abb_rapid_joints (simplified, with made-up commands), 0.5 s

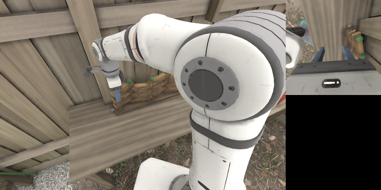R joints -55 14 100 0 66 108, 339 398 290, 0 0 -100, 80 61 0, 60. Torso joints 534. Base. Head 16 48. Camera -1 172 713, 64 18 -74, 27 -96 0
MoveAbsJ [-55.0,14.1,100.4,-0.1,65.6,107.7], v10, fine, tool0;
g_MoveTo 60.1;
Set_torso [533.8];
Set_base [0.0,0.0,0.0];
Set_head [15.8,48.0];

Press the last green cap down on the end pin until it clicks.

Stop;
